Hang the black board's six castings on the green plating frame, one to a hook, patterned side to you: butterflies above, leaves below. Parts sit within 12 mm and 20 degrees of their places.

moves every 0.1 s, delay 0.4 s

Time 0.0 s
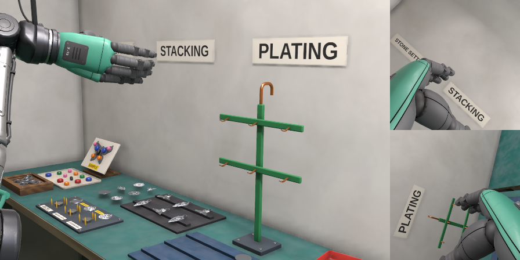C509 R466494471545500589586528457096t515488623i521606624m504606625r487607622l472604602e428558393 L387484587599489504508538408096t515512623i521394624m504394625r487393622l472396602e334579593

hold
B502497496
B508489486
B515477473
B522465460
B527456450
B531451442
L501499498 B533448438
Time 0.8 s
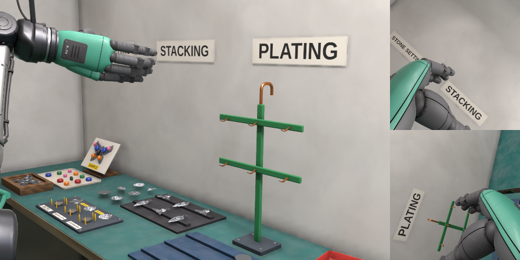C509 R469493465549500587584527453096t515488623i521606624m504606625r487607622l472604602e430558389 L394484585599488500504538408096t515512623i521394624m504394625r487393622l472396602e344579592

B533447438
B531449441
B527455447
B523463456
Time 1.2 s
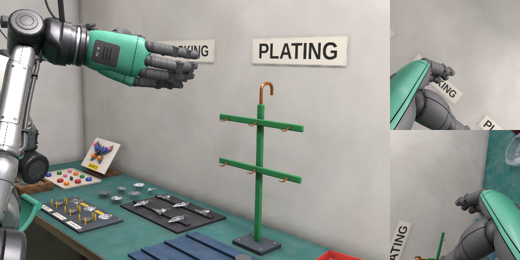C509 R492494438562500578575528440096t515488623i521606624m504606625r487607622l472604602e439558370 L438484568598489483488538408096t515512623i521394624m504394625r487393622l472396602e388579585

B517473467
R495497503 B511484481
hold
hold
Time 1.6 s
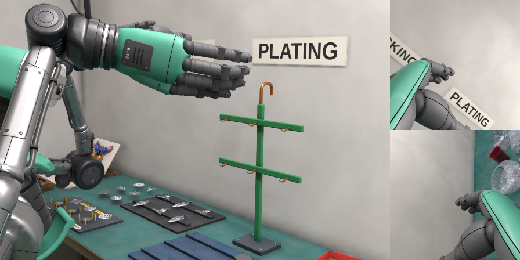C509 R506495411573500568565528430096t515488623i521606624m504606625r487607622l472604602e442558354 L472485547595489469475538411096t515512623i521394624m504394625r487393622l472396602e419579573

hold
hold
hold
hold
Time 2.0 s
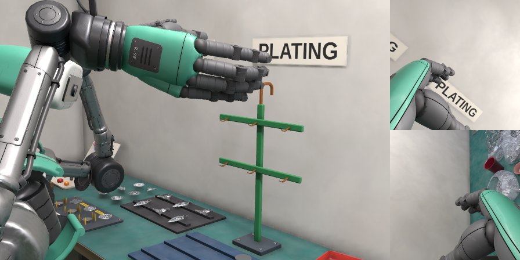C509 R509494402576500565562528427096t515488623i521606624m504606625r487607622l472604602e444558346 L481484540593489465471538412096t515512623i521394624m504394625r487393622l472396602e435579566

hold
hold
hold
hold
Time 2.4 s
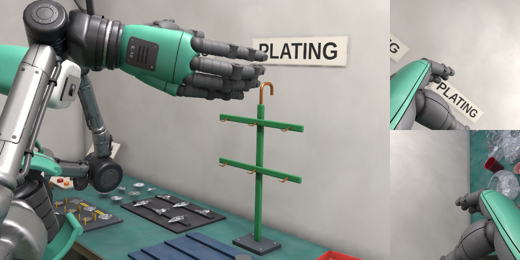C509 R509494402576500565562528427096t515488623i521606624m504606625r487607622l472604602e444558346 L481484540593489465471538412096t515512623i521394624m504394625r487393622l472396602e435579566

R499498499e493497499 L499497499e503499495
R497491498e475486496 L497490499e509496483
R496481498501500499500e460472495 L496481498500500499500e511490472
R496476498e460464495 L496475498e509485468
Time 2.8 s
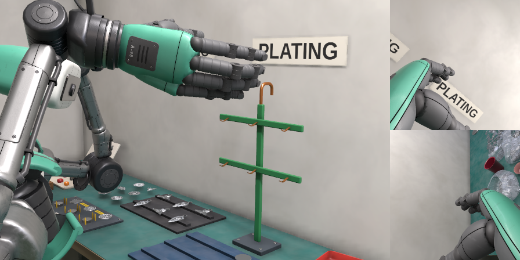C509 R509494402576500565562528427096t515488623i521606624m504606625r487607622l472604602e444558346 L481484541593489465471538412096t515512623i521394624m504394625r487393622l472396602e435579566

R498477499e466462497 L498476500e506484468
R501481501e470464498 L502482502e503488468
R504489502499500501500e475471499 L506491502500500501500e502495470
R504498502e483483501 L506499502e504500476
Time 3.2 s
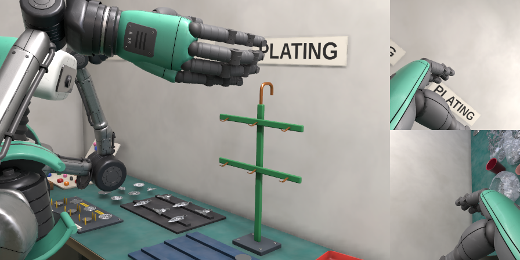C509 R508487402576499565562528427096t515488623i521606624m504606625r487607622l472604602e431548344 L479477540593488464471539412096t515512623i521394624m504394625r487393622l472396602e439575557

R503502501e492495501 L503503502e504502487
hold
R500498500 L500498500
hold
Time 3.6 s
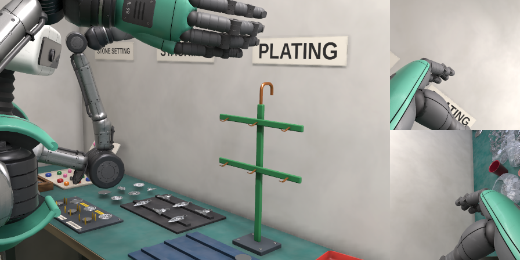C509 R508481402576500565562527427096t515488623i521606624m504606625r487607622l472604602e422537343 L480471540593489464471539412096t515512623i521394624m504394625r487393622l472396602e440571547

hold
Lr500504501
Li501500500m501500500r500524499l501512505
Li502500500m502500500r501557481l505543504
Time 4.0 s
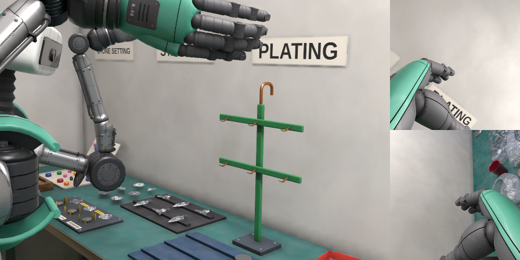C509 R509482402576500565562527427096t515488623i521606624m504606625r487607622l472604602e420536344 L481472541593489464471538412096t515512623i521394624m504394625r487393622l472396602e441572543

Li502500500r502558455l507562480
Lr503536451l505548456
Lr501510469l503520459
Lr501501490
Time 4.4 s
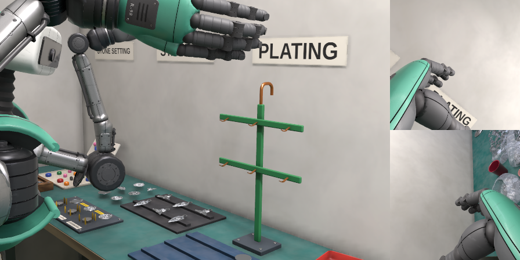C509 R509482402576500565562527427096t515488623i521606624m504606625r487607622l472604602e420536344 L481472541593489464471538412096t515512623i522395624m505394625r487425619l474414609e441572543

Lr500500498l500499492
L499501503500500502500i500502501r500499496e498497507
L498504514502500506500t500495501i500505501m500503500l500499497e490494524
L498508525503500510500t500497501e480492540
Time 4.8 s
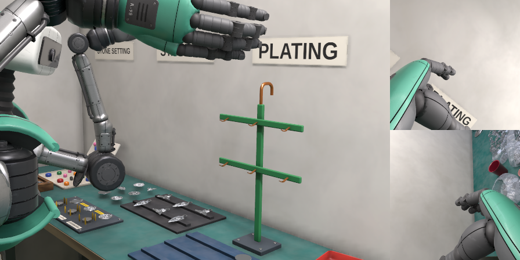C509 R509482402576500565562527427096t515488623i521606624m504606625r487607622l472604602e420536344 L481472541593489464471538412096t515512623i523394624m506394625r490461570l479462564e441572543

L496515532505500514500t500497501m500504500r500500499e473492546
L495521532506500517500t500491502i500502501r500500499e474494538
L496524530506500518500t500499500i501500500m500501500
L497524527506500518500t500497500i501504500m500505500
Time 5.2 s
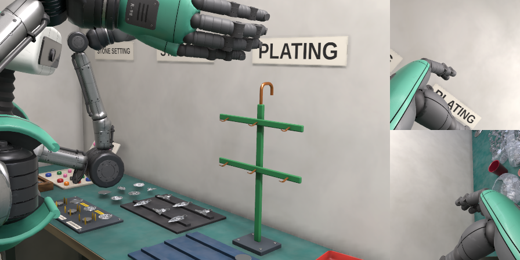C509 R509482402576500565562528427096t515488623i521606624m504606625r487607622l472604602e420536344 L481474544593495464469538413096t515509624i523399625m506395625r490460567l479461560e439571548

L497525525506500518500t500499500i500501500m500503500
L497524524506500518500t500501500i500499500m500501500
L498524523506499518500t500497500i500503500m501504500e481493519
L498524522506499518500t500493501i500504500r500500499e471492525
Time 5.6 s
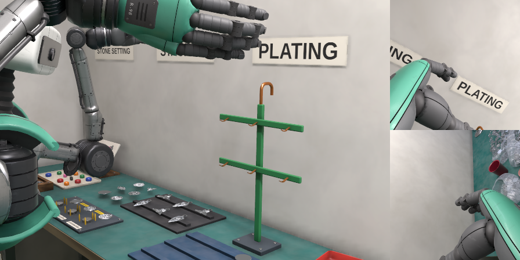C509 R509482402576500565562527427096t515488623i521606624m504606625r487607622l472604602e420536344 L479484558591520465460536416091t515505625i524401626m506398625r490460566l479461559e429568563

L498524521507500518500t500502499i500499499m500501500r500501500e465490528
L499524521507500518500t500499499i500502499m500504500r500500501e463488526
L499524520506499518500t500499499i500504500m500505500r500500501e463486522
L499524519506499517500t500496500i500506500e465484518
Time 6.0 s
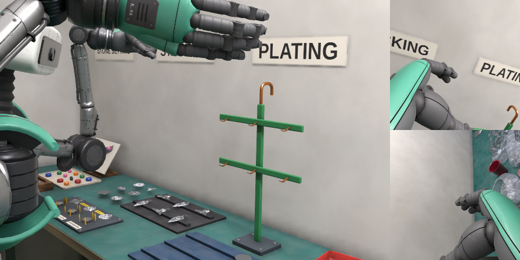C509 R509482402576500565562527427096t515488623i521606624m504606625r487607622l472604602e420536344 L478497569581550469450530419082t515501625i524405626m507404625r490460566l479461559e418566573

L500524518506499517500t500495500i500505500m500504500e467483515
L500526519507499518500t500495500i500505500m500505500e470482513
L500526520507499518500t500495500i500504500e474481510
L501528520506499517500t500495500i500505500m500504500e485487505
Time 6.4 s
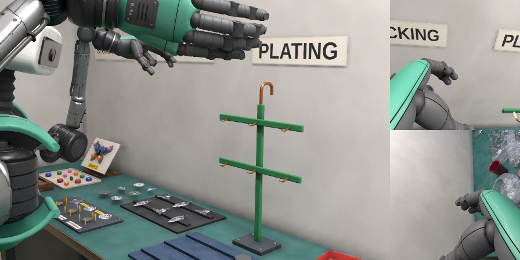C509 R509482402576500565562527427096t515488623i521606624m504606625r487607622l472604602e420536344 L477508578567570475445524420078t515500624i524407625m506408625r490460566l479461559e407561581

L501527519506499517500t500499500i500501500m500501500
L501530519507499518500t500492500i500504500m500504500r500500499
L501531520507499518500t500497500
L502533520507499517500t500496500i500505500m500505500
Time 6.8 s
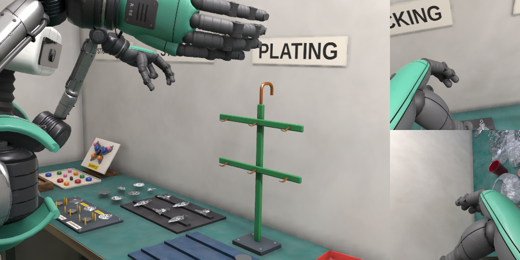C509 R509482402576500565562527427096t515488623i521606624m504606625r487607622l472604602e420536344 L476520586546587483440516421067t515495624i524413625m506413625r490460567l479461559e394554586

L502535521507499517500t500496500m500503500
L502538522506499516500t500501500i500501500m500501500
L502541523505499512500t500498500i500502500m500502500
L501544525503499507500t500499500i500501500m500501500
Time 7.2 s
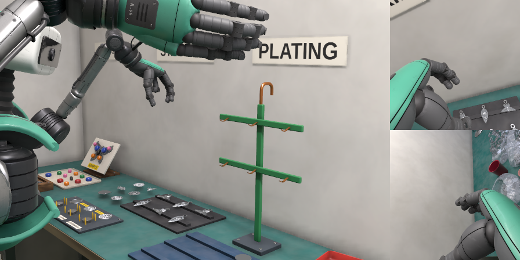C509 R509482402576500565562527427096t515488623i521606624m504606625r487607622l472604602e420536344 L475535596519598493438506422056t515489624i524418625m506418625r490460566l479461559e393552587

L501546526t500499500i501500500m499500500
L502546526501500500500i500499500m500499500
L502547524e481510500
L503547523e485509500
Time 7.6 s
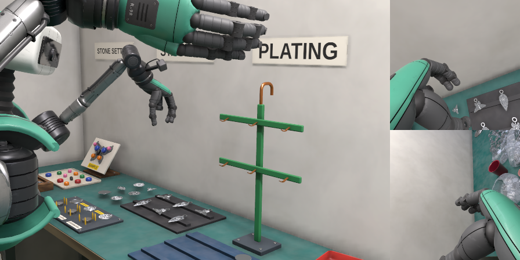C509 R509482402576500565562528427096t515488623i521606624m504606625r487607622l472604602e420536344 L475551605501600500438500421052t515487624i524420625m506420625r490460566l479461559e393554587

L505546521e490510499
L506545519
L506539516
L506534512
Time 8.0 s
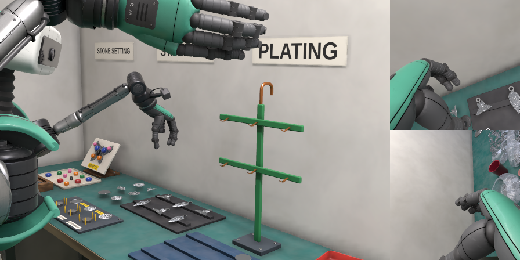C509 R509482402576500565562527427096t515488623i521606624m504606625r487607622l472604602e420536344 L476574618500600500438500421052t515487625i524420625m506420625r490460566l479461559e384560587

L506527509
L505519506
L503510503
hold
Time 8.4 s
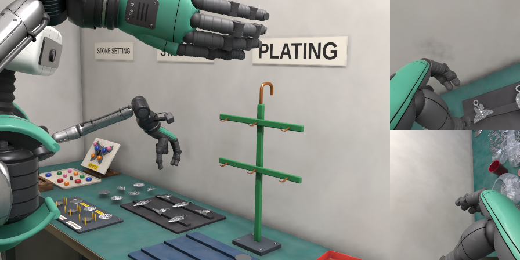C509 R509482402576500565562527427096t515488623i521606624m504606625r487607622l472604602e420536344 L478591625500600500438500421052t515487625i524420625m506420625r490460566l479461559e383565585

hold
hold
hold
L500499500
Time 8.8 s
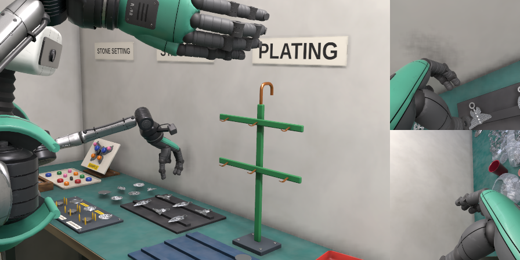C509 R509482402576500565562527427096t515488623i521606624m504606625r487607622l472604602e420536344 L480597626500600500438500421052t515487625i524420625m506420625r490460566l479461559e384567585

hold
L500498500
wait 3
L495507498500499500500
L491515497499497500500
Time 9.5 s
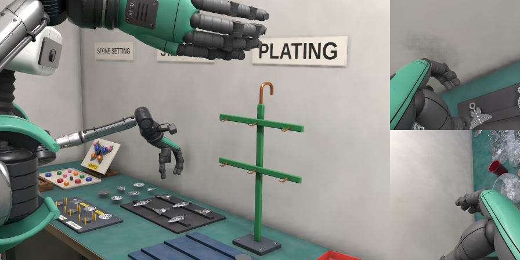C509 R509482402576500565562527427096t515488623i521606624m504606625r487607622l472604602e420536344 L480596626500600501438501421052t515487625i524420625m506420625r490460566l479461559e384567585

L491523497499496500500
L494529498500496501500
L497530499
L499526499
L499519500
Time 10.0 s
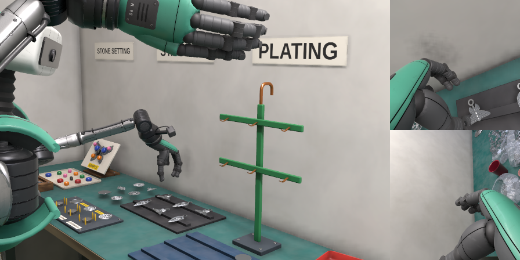C509 R509482402576500565562527427096t515488623i521606624m504606625r487607622l472604602e420536344 L477600626500600500440500420052t515487625i524420625m506420625r490460566l479461559e381568585

L499513500
hold
L500502500
hold
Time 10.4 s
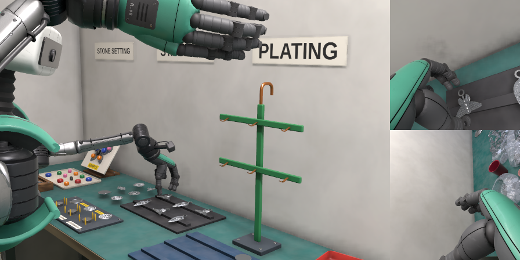C509 R509482402576500565562527427096t515488623i521606624m504606625r487607622l472604602e420536344 L476612625499600500443500418052t515487625i524420625m506420625r490460566l479461559e380571584

hold
L500500500
L500501500
hold
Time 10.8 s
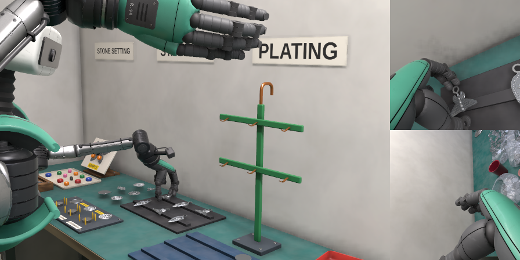C509 R509482402576500565562527427096t515488623i521606624m504606625r487607622l472604602e420536344 L476615625499600500443500418053t515487625i524420625m506420625r490460566l479461559e379571583

hold
hold
L500501500
L500502500
hold
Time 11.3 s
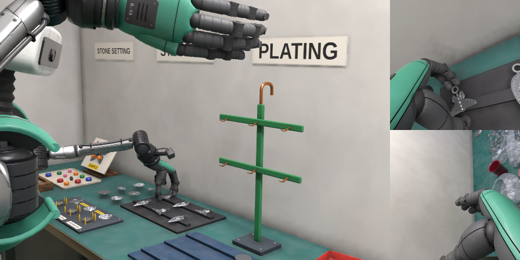C509 R509482402576500565562527427096t515488623i521606624m504606625r487607622l472604602e420536344 L476615625499600500443500418052t515487625i524420625m506420625r490460566l479461559e379572583

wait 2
L500500500
L500497500t500497500i500503500m500503500
Lt500495500i500505500m500505500
Lt500495500i500505500m500505500
Lt500496500i500505500m500505500
Lt500496500i500505500m500505500
Lt500498500i500501500m500501500
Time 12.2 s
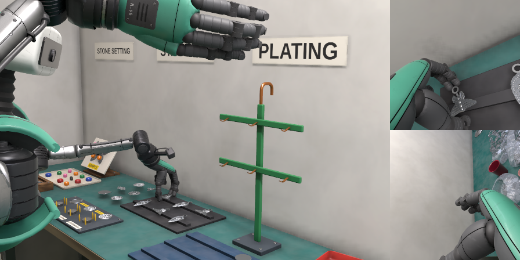C509 R509482402576500565562527427096t515488623i521606624m504606625r487607622l472604602e420536344 L476615625499600500443500418048t515485625i524422625m506422625r490460566l479461559e380571583

Lt500493499i500501500m500501500r500500498l500500498
Lm500501499r500500497
Lt500491499i499504500m500504499r500500497l501500497
L500497499i499505499m500505499r500500497
L500493499i499506499r500500497l501499498
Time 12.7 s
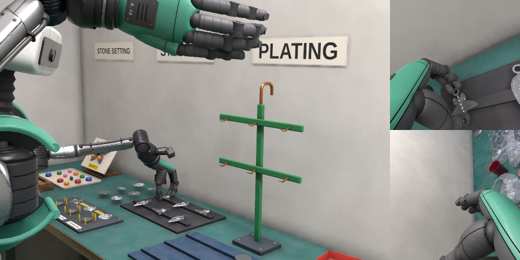C509 R509482402576500565562527427096t515488623i521606624m504606625r487607622l472604602e420536344 L476615625499600500443500418042t515483625i524426626m506426626r490460566l479461559e380571583

L500488500t501493499r500500497l500500498
L500485500t500494499i500504499m500504499l500500498
L500476497t500503501i500498501m500499501r500500503l500500502
L502468491500500499500m500498501l500501503e499490503
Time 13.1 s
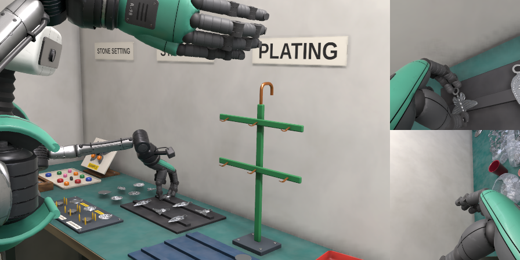C509 R509482402576500565562527427096t515488623i521606624m504606625r487607622l472604602e420536344 L476614625499600500443500418039t515480625i524426626m506427625r490460562l479461556e380571583

L504463483503501495500r500500503e494488504
L503475486504501496500t500502500r500500502l500500502
L501491494r500500502l500500502
hold
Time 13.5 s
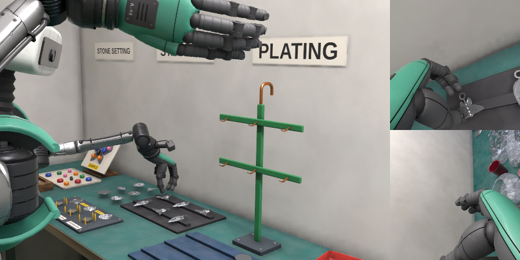C509 R509482402576500565562527427096t515488623i521606624m504606625r487607622l472604602e420536344 L476607625499600500443500418028t515474624i523431625m506431625r490460561l479460555e380570584

Lr500499502
hold
hold
L497506504499498501500t500503500i500497500m500497500
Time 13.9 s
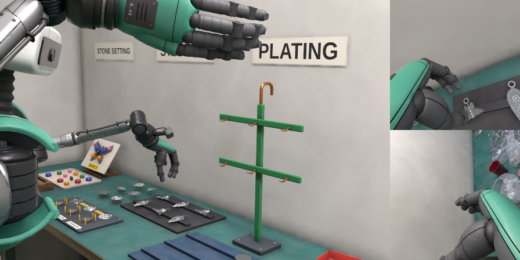C509 R509482402576500565562527427096t515488623i521606624m504606625r487607622l472604602e420536344 L478597620504600504442505419034t515478625i523428626m506429625r490460565l478461559e378567585

L494514509498497502500t500502500i500498500m500498500
L494523510497496502500t500507500i500493500m500493500
L496529508498496502500t500507500i500493500m500493500
L498529505
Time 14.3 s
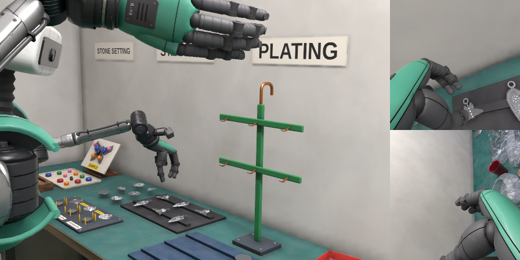C509 R509482402576500565562527427096t515488623i521606624m504606625r487607622l472604602e420536344 L478597620503600504442505419035t515478625i523428626m506429625r490459566l478461559e379567585

L499526502499499501500
L499519500
L499513499500500500500
L500506500
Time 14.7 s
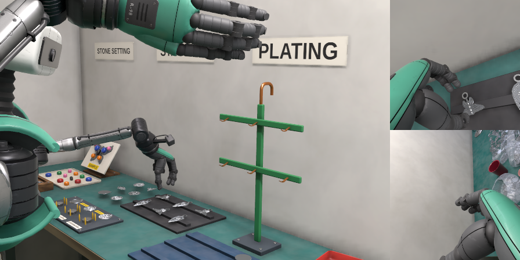C509 R509482402576500565562527427096t515488623i521606624m504606625r487607622l472604602e420536344 L475606623501600500446501416047t515484625i523422626m506422625r490459566l478461559e379569584

hold
hold
Li501500499m500499500
hold
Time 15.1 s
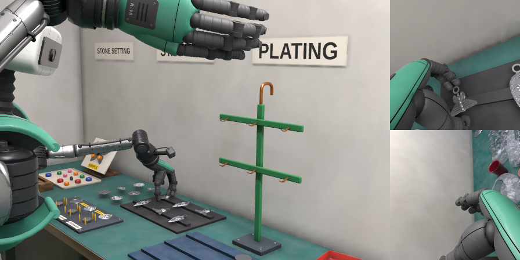C509 R509482402576500565562527427096t515488623i521606624m504606625r487607622l472604602e420536344 L475615624500600500447500415052t515486625i523420626m506420625r490459566l478461559e379571583

L500499500
L500498500t500496500i500503500m500502500
Lt500495500i500505500m500505500
L500498500t500495500
Lt500495500i500504500m500505500
Lt500496500i500504500m500505500
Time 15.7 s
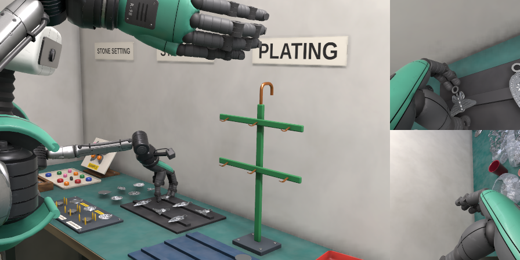C509 R509482402576500565562527427096t515488623i521606624m504606625r487607622l472604602e420536344 L475615624500600500447500415052t515486625i524420625m506420625r490459566l478461559e379571583

Lt500498499i499500500m500501499r500500499
Lt500493499i499502500m500502499r500500497l501499498
Lm500501499
Li500504500m500503500r500500497l501500497
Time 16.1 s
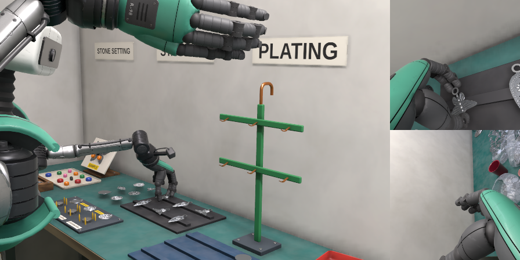C509 R509482402576500565562527427096t515488623i521606624m504606625r487607622l472604602e420536344 L475615624500600500447500415042t515482625i524425625m506425625r490459566l478461559e379571583

Lr500500497l500500498
Lm500504499l500500498
Lr500500497l500500498
hold
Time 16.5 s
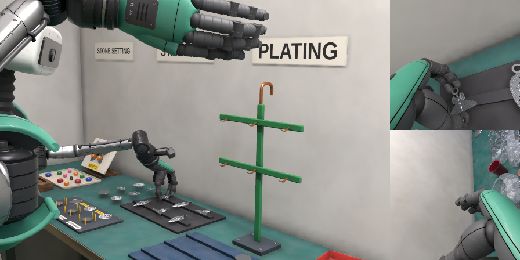C509 R509482402576500565562527427096t515488623i521606624m504606625r487607622l472604602e420536344 L475615624500600500447500415040t515480624i524425625m506425625r490459564l479460557e379571583

L500499500t501493499r499499497l500499498
L500497500
L500493500
L499488500
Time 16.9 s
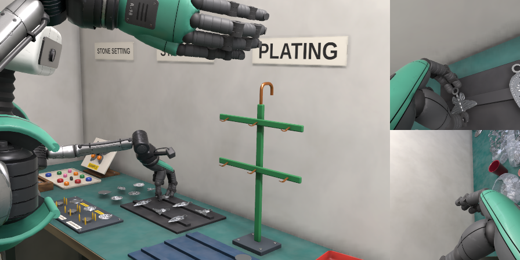C509 R509482402576500565562527427096t515488623i521606624m504606625r487607622l472604602e420536344 L475615624500600500447500415040t515481624i524426626m506426625r491460560l479460554e379571583

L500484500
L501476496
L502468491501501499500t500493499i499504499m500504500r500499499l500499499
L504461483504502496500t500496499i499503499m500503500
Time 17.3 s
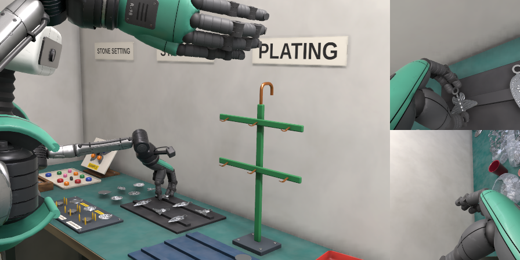C509 R509482402576500565562527427096t515488623i521606624m504606625r487607622l472604602e420536344 L475614624500600500447500415040t515480624i524426626m506426625r490459558l478459553e379571584

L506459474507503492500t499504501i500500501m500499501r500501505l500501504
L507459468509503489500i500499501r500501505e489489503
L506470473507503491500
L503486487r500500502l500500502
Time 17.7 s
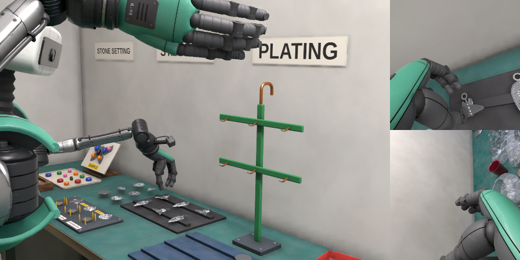C509 R509482402576500565562527427096t515488623i521606624m504606625r487607622l472604602e420536344 L476601621501600501446502416029t516473623i523430625m506430624r490458558l478459552e378568585

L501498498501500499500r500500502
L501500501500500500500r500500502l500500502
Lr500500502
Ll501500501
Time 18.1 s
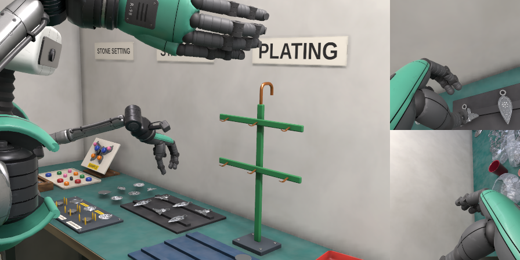C509 R509482402576500565562527427096t515488623i521606624m504606625r487607622l472604602e420536344 L479587610514598512444518419034t515477624i523429626m506429625r490459562l478460556e375565585

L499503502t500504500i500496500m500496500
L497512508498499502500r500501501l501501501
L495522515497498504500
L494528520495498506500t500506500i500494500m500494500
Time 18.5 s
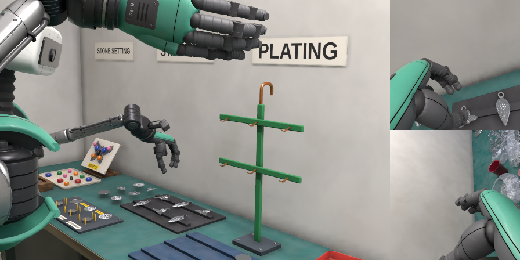C509 R509482402576500565562527427096t515488623i521606624m504606625r487607622l472604602e420536344 L479587610514598512444518419034t515478625i523429626m506428625r490459565l478460558e375565585

L494529521495498506500
L495527519496498505500
L496524515496498505500
L496519512
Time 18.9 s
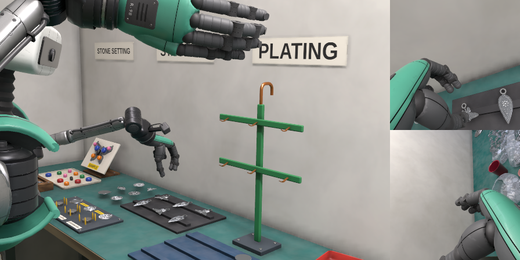C509 R509482402576500565562527427096t515488623i521606624m504606625r487607622l472604602e420536344 L478593615510599509445513418042t515482625i523425626m506424625r490460566l479461559e375566585

L497513508499499502500
L498506504
hold
hold
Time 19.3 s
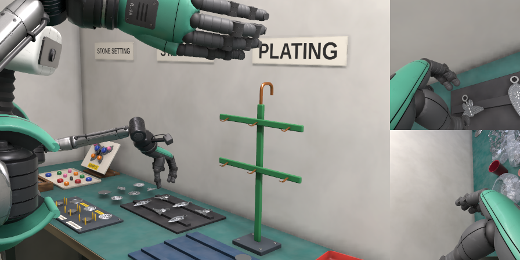C509 R509482402576500565562527427096t515488623i521606624m504606625r487607622l472604602e420536344 L475605622502600502446503416051t515486625i523420626m506420625r490460566l479461560e377568584

L501506499500499500500
L501513499500498500500
L501516499500498500500
L500515500
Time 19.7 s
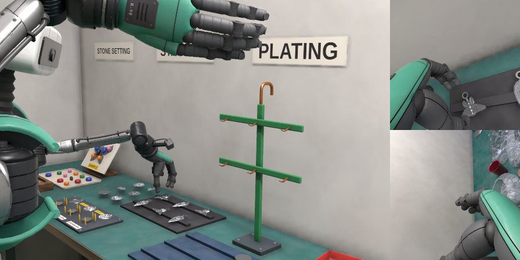C509 R509482402576500565562527427096t515488623i521606624m504606625r487607622l472604602e420536344 L475607624501600502447502415052t515486625i523420626m506419625r490460566l479461560e377569584

L500513500500499500500
L500509500
L500505500
hold
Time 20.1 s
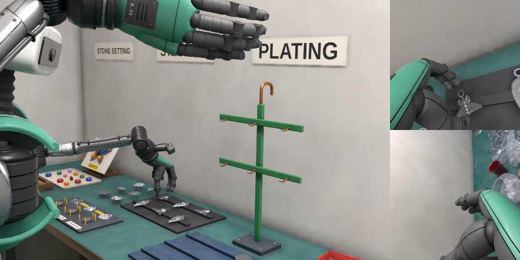C509 R509482402576500565562527427096t515488623i521606624m504606625r487607622l472604602e420536344 L475612623501600502449502414052t515486625i523420626m506419625r490460566l479461560e378571583

hold
hold
L500500500
L500498500t501496500i500503500m500503500
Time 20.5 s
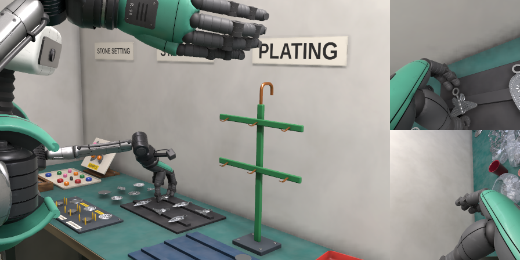C509 R509482402576500565562527427096t515488623i521606624m504606625r487607622l472604602e420536344 L475615623501600502449502414052t515486624i523420626m506419625r490460566l479461560e378572583

Lt500493500i500505500m500505500
Li500505500
Lt500495500i500505500m500505500
Lt500500499i500501500m501500500
Lt501495499i500502499m500502499r500500499l500500499
L500499500t501490498i500504499m500503499r500500497l500500498
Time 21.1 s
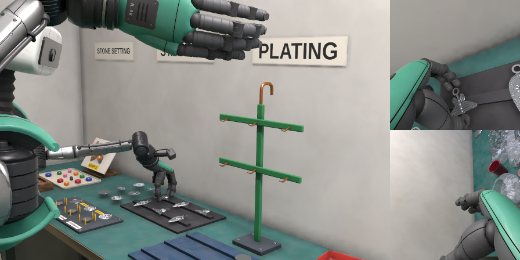C509 R509482402576500565562527427096t515488623i521606624m504606625r487607622l472604602e420536344 L475615623501600502449502414044t515482624i523424626m506423625r490460566l479461560e378572583

Lt501488498i500506499m500505499l501500497
Lr500500497
L500499500i499506499m500506499r500500497l501499497
L500498500r500500497
